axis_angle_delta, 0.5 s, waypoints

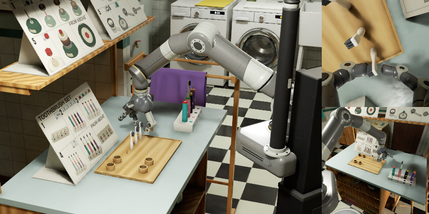R 647 287 903, 6 -6 -100, 98 17 5, 23, tips 0 -25 157, 30 125 157, 0 21 159, -30 121 160. Camera -1172 1296 1867, 79 -48 -38, -52 -86 0

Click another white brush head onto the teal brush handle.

position: -0.2 1.5 -2.6; rotation: 0.59 -0.78 0.19 0.3; gripper: 2.5; thumb: 0.0 0.0 0.1; index: 0.0 0.0 0.0; middle: 0.0 0.2 0.1; ring: 0.0 0.3 -0.4
